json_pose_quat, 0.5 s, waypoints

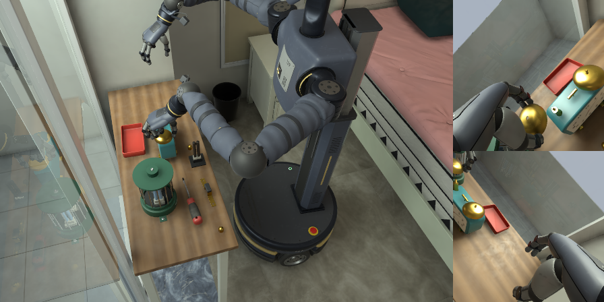R 546 -275 223, 0 0 -100, 90 43 0, 66, tips 15 6 125, 24 88 126, 6 87 125, -10 40 66, -21 40 59. L 562 91 170, 0 0 -100, -99 16 0, 55, tips 16 -9 124, 24 -78 125, 6 -79 125, -10 -43 56, -22 -41 51. Base. Camera 517 990 1124, -13 -63 -77, -98 18 1
{"right": {"position": [0.546, -0.275, 0.223], "rotation": [0.001, 0.533, 0.846, 0.000], "gripper": 0.066, "thumb": [0.015, 0.006, 0.125], "index": [0.024, 0.088, 0.126], "middle": [0.006, 0.087, 0.125], "ring": [-0.010, 0.040, 0.066], "little": [-0.021, 0.040, 0.059]}, "left": {"position": [0.562, 0.091, 0.170], "rotation": [0.000, -0.646, 0.763, 0.000], "gripper": 0.055, "thumb": [0.016, -0.009, 0.124], "index": [0.024, -0.078, 0.125], "middle": [0.006, -0.079, 0.125], "ring": [-0.010, -0.043, 0.056], "little": [-0.022, -0.041, 0.051]}, "base": [0.000, 0.000, 0.000]}

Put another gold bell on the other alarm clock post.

{"right": {"position": [0.545, -0.274, 0.223], "rotation": [-0.002, 0.528, 0.849, 0.000], "index": [0.024, 0.087, 0.126]}, "left": {"position": [0.557, 0.047, 0.150], "rotation": [0.000, -0.649, 0.761, 0.001], "gripper": 0.041, "thumb": [0.016, -0.019, 0.124], "index": [0.023, -0.074, 0.124], "middle": [0.006, -0.074, 0.124], "ring": [-0.010, -0.043, 0.055], "little": [-0.021, -0.041, 0.052]}}
